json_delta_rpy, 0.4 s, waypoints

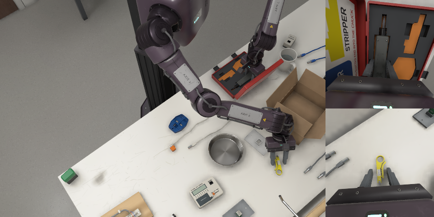R 623 -235 756, 28 -45 -85, -85 -53 0, 40. L 356 111 767, 1 2 -100, -91 42 0, 33. Base. Camera 514 -810 2151, -29 37 -88, 87 48 -9

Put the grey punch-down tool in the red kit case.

{"right": {"position": {"x": 0.0, "y": 0.4, "z": -1.2}, "rotation": {"roll": 0.0, "pitch": 0.1, "yaw": -0.5}, "grip": 0.00}, "left": {"position": {"x": -0.5, "y": 0.2, "z": -0.6}, "rotation": {"roll": 0.0, "pitch": 0.1, "yaw": 0.0}, "grip": 0.43}, "base": {"forward": 0.0, "left": -0.1, "turn_left": 0.0}}
